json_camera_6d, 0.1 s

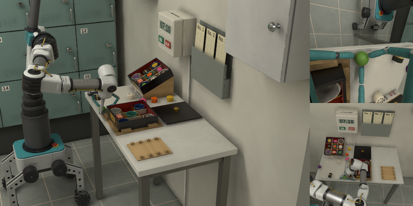R -283 46 2364, -17 65 74, 10 -74 67, 41, tips 0 -27 168, 23 13 168, -23 14 168. Base. Camera 1047, 0 -90 -43
{"arm": {"position": [-0.283, 0.046, 2.364], "rotation": [-0.981, -0.187, -0.056, 0.103, -0.739, 0.666], "gripper": 0.041, "thumb": [0.000, -0.027, 0.168], "index": [0.023, 0.013, 0.168], "middle": [-0.023, 0.014, 0.168]}, "base": [0.000, 0.000, 0.000]}

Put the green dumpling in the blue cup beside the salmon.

{"arm": {"position": [-0.283, 0.046, 2.364], "rotation": [-0.981, -0.187, -0.056, 0.103, -0.739, 0.666], "gripper": 0.030, "thumb": [0.000, -0.022, 0.168], "index": [0.019, 0.011, 0.168], "middle": [-0.018, 0.011, 0.168]}, "base": [0.000, 0.000, 0.000]}
